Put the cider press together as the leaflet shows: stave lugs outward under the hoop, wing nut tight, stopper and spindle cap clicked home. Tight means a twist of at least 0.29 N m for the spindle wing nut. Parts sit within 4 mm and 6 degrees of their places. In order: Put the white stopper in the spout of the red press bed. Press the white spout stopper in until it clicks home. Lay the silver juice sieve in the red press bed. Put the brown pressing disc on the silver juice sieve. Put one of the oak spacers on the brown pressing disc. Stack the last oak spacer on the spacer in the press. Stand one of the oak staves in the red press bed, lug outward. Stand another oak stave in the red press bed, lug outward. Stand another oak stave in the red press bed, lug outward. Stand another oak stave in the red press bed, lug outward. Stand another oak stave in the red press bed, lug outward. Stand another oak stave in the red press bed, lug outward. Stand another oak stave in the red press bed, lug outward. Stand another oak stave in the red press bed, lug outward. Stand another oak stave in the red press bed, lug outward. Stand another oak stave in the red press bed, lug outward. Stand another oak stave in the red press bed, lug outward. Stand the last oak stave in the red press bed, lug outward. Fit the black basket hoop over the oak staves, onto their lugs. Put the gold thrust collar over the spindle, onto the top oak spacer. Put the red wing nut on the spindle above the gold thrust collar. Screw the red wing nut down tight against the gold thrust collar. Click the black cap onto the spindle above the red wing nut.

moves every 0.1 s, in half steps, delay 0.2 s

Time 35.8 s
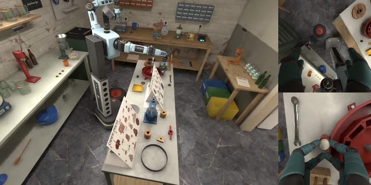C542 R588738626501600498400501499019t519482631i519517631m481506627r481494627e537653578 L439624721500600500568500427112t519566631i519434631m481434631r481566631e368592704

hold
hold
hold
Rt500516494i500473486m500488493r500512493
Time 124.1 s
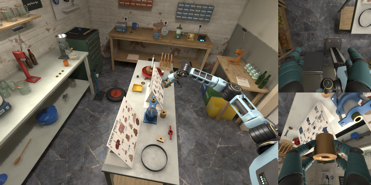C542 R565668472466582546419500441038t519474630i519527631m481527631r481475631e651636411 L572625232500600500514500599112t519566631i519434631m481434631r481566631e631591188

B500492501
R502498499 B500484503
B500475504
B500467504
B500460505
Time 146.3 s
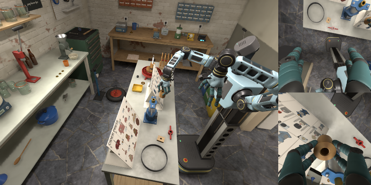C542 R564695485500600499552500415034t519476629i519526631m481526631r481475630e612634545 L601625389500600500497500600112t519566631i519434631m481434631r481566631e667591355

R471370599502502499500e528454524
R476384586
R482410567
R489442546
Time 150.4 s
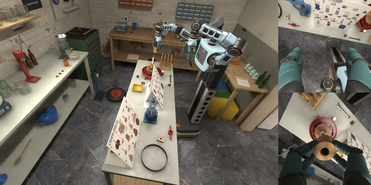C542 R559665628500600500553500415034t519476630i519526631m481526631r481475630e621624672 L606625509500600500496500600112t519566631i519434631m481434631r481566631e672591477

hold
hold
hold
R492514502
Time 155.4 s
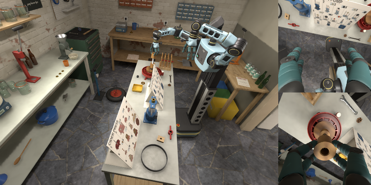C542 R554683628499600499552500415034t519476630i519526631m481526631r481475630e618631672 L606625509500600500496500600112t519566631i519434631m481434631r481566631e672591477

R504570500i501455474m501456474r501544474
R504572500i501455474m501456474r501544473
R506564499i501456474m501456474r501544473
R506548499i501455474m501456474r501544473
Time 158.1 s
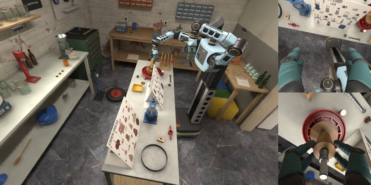C542 R555702628499600499552500415054t519465630i519535631m481535631r481465631e617639673 L606625509500600500496500600112t519566631i519434631m481434631r481566631e672591477

Rm500501500r500499500
Rr500501500
R503486501
R504464500
R504440500
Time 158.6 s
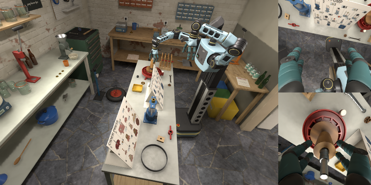C542 R554702628499600499552500415060t519462630i519538631m481538631r481462631e618639673 L606625509500600500496500600112t519566631i519434631m481434631r481566631e672591477

R504424500
R504412500500488500500
R504402500500470500500
R503410501500456500500
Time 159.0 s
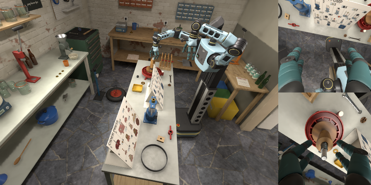C542 R555691628499600499553500415060t519462630i519538631m481538631r481462631e618636673 L606625509500600500496500600112t519566631i519434631m481434631r481566631e672591477

R503428501500450500500
R502456499500460500500
R502478499
hold
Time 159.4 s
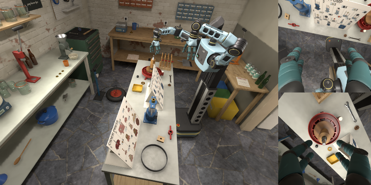C542 R555676628499600498574500433060t519462630i519538631m481538631r481462631e619630672 L606625509500600500496500600112t519566631i519434631m481434631r481566631e672591477

hold
R504500503500496500500t500501500i500499500m500499500r500501500
R510502511500482500500t500512500i500488500m500488500r500512500
R519506522500462500500
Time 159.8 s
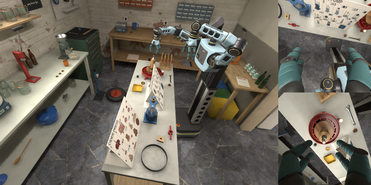C542 R555675628499600499577500436060t519462630i519538631m481538631r481462631e619630671 L606625509500600500496500600112t519566631i519434631m481434631r481566631e672591477

R532512540500432500500t500512500i500488500m500488500r500512500
R542518555500406500500t500511500i500488500m500488500r500512500
R549520565502388499500t500507499i500489498m500489498r500512498
R553522568502380499500t500502500i500497500m500497500r500503500e547516555
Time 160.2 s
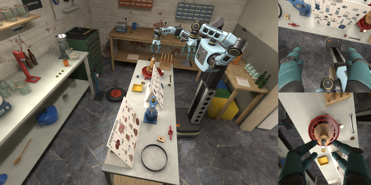C542 R558677632499600498592500460035t519475631i519526631m481526631r481474631e621631675 L606625509500600500496500600112t519566631i519434631m481434631r481566631e672591477

R553522570502376499500t500506498i500490497m500490497r500510497e553512555
R554522567500374500500t500517494i500476489m500475489r500524489
R554520567500374500500t500503500i500494499m500494499r500506499
R554522567502376499500t500509497i500485494m500485494r500515494
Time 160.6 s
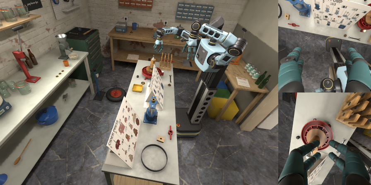C542 R568681646500600499591501541009t519487628i519511628m481511628r481489628e632635688 L606625509500600500496500600112t519566631i519434631m481434631r481566631e672591477

R552524566502376499500t500491504i500514506m500512505r500488505
R551526564502376499500i500513505
R549530561500374500500
R546532558500374500500
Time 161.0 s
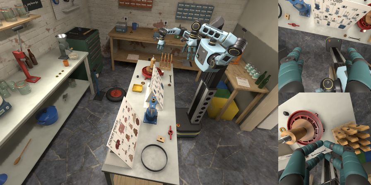C542 R576685657500600500546500589005t519487629i519509628m481510628r481490628e640638695 L606625509500600500496500600112t519566631i519434631m481434631r481566631e672591477

R543536553500374500500
R539538548502376499500
R533544542502380499500
R527546534500384500500
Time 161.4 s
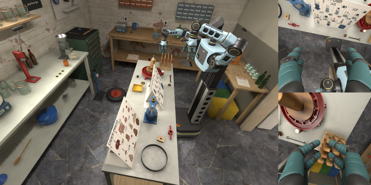C542 R584691667500600500470500596020t519482631i519518631m481518631r481482631e651642700 L606625509500600500496500600112t519566631i519434631m481434631r481566631e672591477

R521550525500392500500
R516552515500400500500
R510548506500418500500
R505538502500438500500
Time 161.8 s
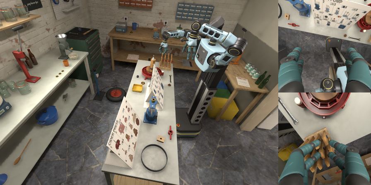C542 R588701673500600500412500548021t519482631i519518631m481518631r481482631e659645703 L606625509500600500496500600112t519566631i519434631m481434631r481566631e672591477

R503522501500464500500
R502510499
hold
hold
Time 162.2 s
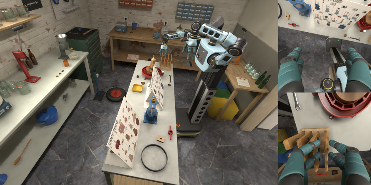C542 R589706674500600500402500521021t519482631i519518631m481518631r481482631e660646703 L606625509500600500496500600112t519566631i519434631m481434631r481566631e672591477

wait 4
R497514499
R496528500
R496540500
R499540498
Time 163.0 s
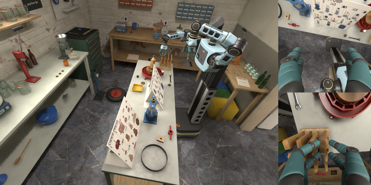C542 R589707674500600500402500521021t519482631i519518631m481518631r481482631e659646703 L606625509500600500496500600112t519566631i519434631m481434631r481566631e672591477

R502526499
hold
hold
hold
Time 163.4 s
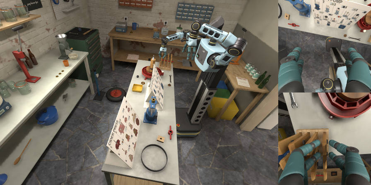C542 R588714674500600500402500521021t519482631i519518631m481518631r481482631e658647702 L606625509500600500496500600112t519566631i519434631m481434631r481566631e672591477

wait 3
R501500497
hold
hold
R502498499
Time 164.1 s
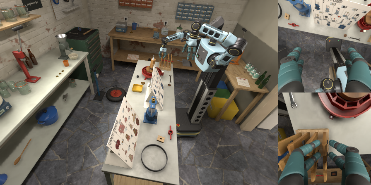C542 R588714674500600500402500521021t519482631i519518631m481518631r481482631e658647702 L606625509500600500496500600112t519566631i519434631m481434631r481566631e672591477

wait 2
Rt500505500i500495500m500495500r500504500
hold
Rt500505500r500505500
Rt500505500i500495500m500495500r500505500
Rt500505500i500495500m500495500r500504500
Rt499500500i500499500m500498500r500505500
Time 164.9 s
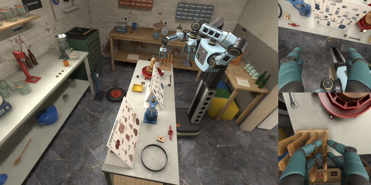C542 R588714674500600500402500521012t519486631i519514631m481514631r481485631e658647702 L606625509500600500496500600112t519566631i519434631m481434631r481566631e672591477

Rt500503498i500496498m500496498r500504498
Rt500506497i500491496m500491496r500508496
Rt500509496i500486494m500486494r500512494
hold
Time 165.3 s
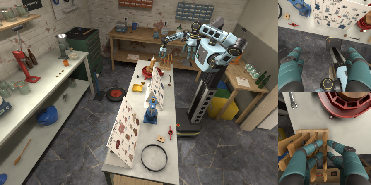C542 R588714674500600500402500521009t518488631i519513631m481513631r481488631e658647702 L606625509500600500496500600112t519566631i519434631m481434631r481566631e672591477

R502486499m500488495
R502466499
R502438499
R502410499
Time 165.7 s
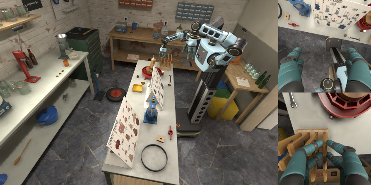C542 R588714674500600500402500521007t519489630i519512631m481511631r481488631e658647702 L606625509500600500496500600112t519566631i519434631m481434631r481566631e672591477

R501382497
R503358496
R502342495501502497500
R500336496501506497500
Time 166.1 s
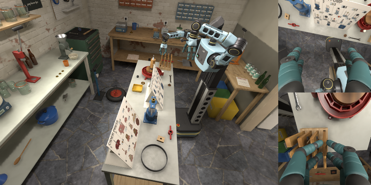C542 R588700674499600500402499521007t519489630i519512631m481511631r481488630e659645703 L606625509500600500496500600112t519566631i519434631m481434631r481566631e672591477

R495340485501526497500
R486350467500558500500e439454474
R478372450500590500500e433442466
R472400438502612499500e437438461
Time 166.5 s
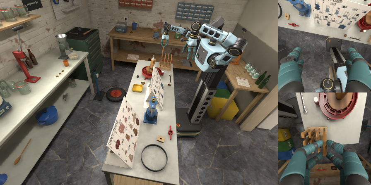C542 R587672673500600500403500526007t519489630i519512631m481511631r481488630e654641701 L606625509500600500496500600112t519566631i519434631m481434631r481566631e672591477

R472428432502622499500e443446461
R471452430500626500500e452448461
R472468432500626500500e459454462
R471478434500626500500e464458462
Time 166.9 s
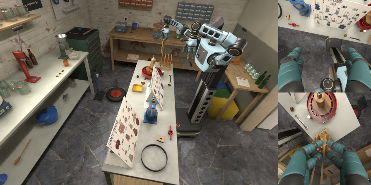C542 R582652662501600500444500583007t519489630i519512631m481511631r481488630e641629693 L606625509500600500496500600112t519566631i519434631m481434631r481566631e672591477

R470486432501626502500e468456460
R470492432501626502500e469460459
R470496432501628502500e468466457
R470498432499628503500e468472456
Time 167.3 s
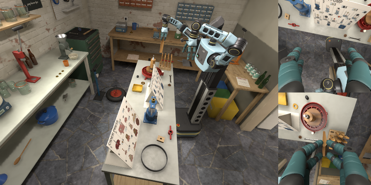C542 R576648650501600500518500598007t519489630i519512631m481511631r481488630e635621686 L606625509500600500496500600112t519566631i519434631m481434631r481566631e672591477

R470498432499626503500e466474452
R470498432499626503500e467476449
R472498432501626502500e467476445
R472498433501626502500e468478442
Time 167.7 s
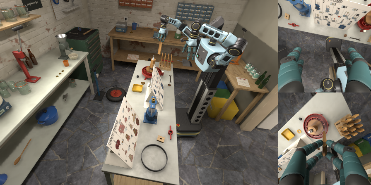C542 R571648640500600500577500564007t519489630i519512631m481511631r481488630e631617680 L606625509500600500496500600112t519566631i519434631m481434631r481566631e672591477

R470500432501626502500e471478439
R471500434499626503500
R471502434499628503500
R471502434499628503500
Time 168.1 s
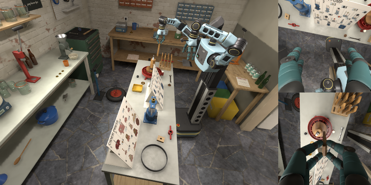C542 R564648626500600501598500483007t519489630i519512631m481511631r481488630e624612667 L606625509500600500496500600112t519566631i519434631m481434631r481566631e672591477

R471504434500626500500
R470506432500626500500
R472510436501622502500
R473516440499614503500
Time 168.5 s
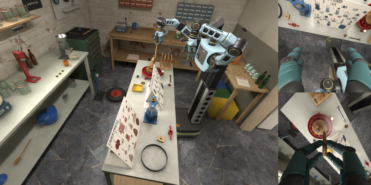C542 R559649616500600501565500424007t519489630i519512631m481511631r481488630e620611658 L606625509500600500496500600112t519566631i519434631m481434631r481566631e672591477

R479522452499592503500
R487528468499564503500
R495528485501536502500
hold
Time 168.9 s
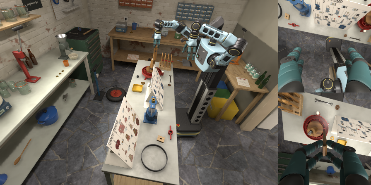C542 R553652604501600501496501400007t519489630i519512631m481511631r481488630e616612644 L606625509500600500496500600112t519566631i519434631m481434631r481566631e672591477

R503506501498504501500m500487494
hold
hold
hold
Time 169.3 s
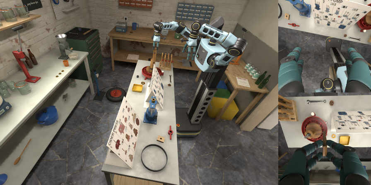C542 R552655602500600501485501401007t519489630i519512631m481511631r481488630e616612644 L606625509500600500496500600112t519566631i519434631m481434631r481566631e672591477

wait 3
R504498503
R504498505t500507498
hold
hold
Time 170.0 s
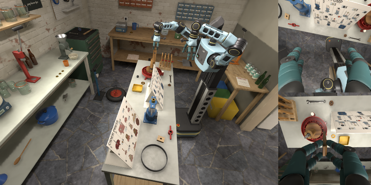C542 R553655602500600500485500401007t519489630i519512631m481511631r481488630e616612645 L606625509500600500496500600112t519566631i519434631m481434631r481566631e672591477

hold
R498514505498496501500
R493534508497492504500
R492568511497492504500e494520520
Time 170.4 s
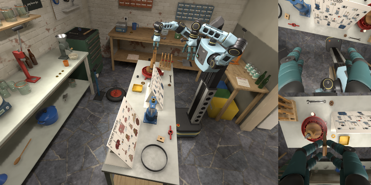C542 R553655603500600500485500401007t519489631i519512631m481511631r481488630e616612645 L606625509500600500496500600112t519566631i519434631m481434631r481566631e672591477

R496594511e492526524
R503610510498498501500e490530525
R504612509
R505608511
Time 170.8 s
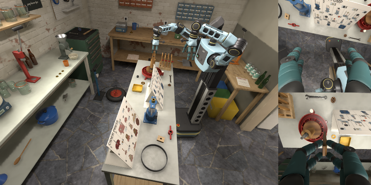C542 R551670604499600499489499401007t519489631i519512631m481511631r481488630e614617649 L606625509500600500496500600112t519566631i519434631m481434631r481566631e672591477

R506600513
R505582511
R504562509
R504536505
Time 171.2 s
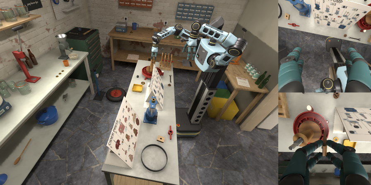C542 R551689606499600499489499401007t519489631i519512631m481511631r481488631e613623653 L606625509500600500496500600112t519566631i519434631m481434631r481566631e672591477

hold
hold
hold
hold
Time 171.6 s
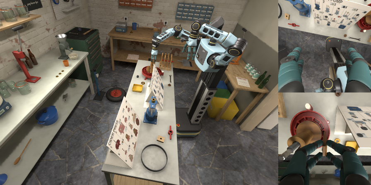C542 R552694606499600499489498401007t519489631i519512631m481511631r481488631e612624653 L606625509500600500496500600112t519566631i519434631m481434631r481566631e672591477

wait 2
R502502504
R502504504502500499500
R501508506
R501508506504500498500
R503510505
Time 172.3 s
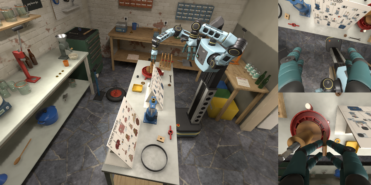C542 R551694607499600499489499401007t519489631i519512631m481511631r481488631e612625653 L606625509500600500496500600112t519566631i519434631m481434631r481566631e672591477

R504512503
R503512501
R503512501
R503512501
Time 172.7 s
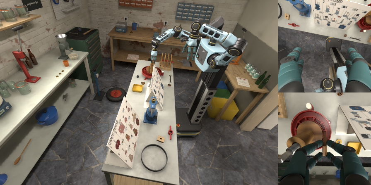C542 R551696607500600500489500401007t519489631i519512631m481511631r481488631e612626653 L606625509500600500496500600112t519566631i519434631m481434631r481566631e672591477

R503512501
R503512501
R503512501
R503512501
